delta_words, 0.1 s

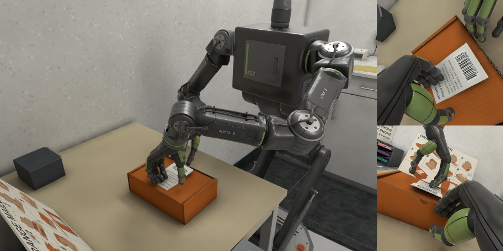R -22 546 831, -18 75 -64, -56 -61 -56, 21, tips 15 29 124, 21 65 126, 4 64 125, -12 65 122, -27 67 110. L -59 511 689, 16 98 -15, 77 -22 -60, 52, tips 15 -13 124, 21 -80 126, 4 -80 126, -13 -81 121, -28 -83 109. Base. Camera 1402, -1 44 90, 100 2 0

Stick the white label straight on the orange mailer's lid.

R down 1 tipaway 0 open 1t500500500i500500500m500501500l500500500 L right 3 down 8 near 2 tipright 1 open 3t500500500i501494500m500499500r500500500l500501500 B500500500
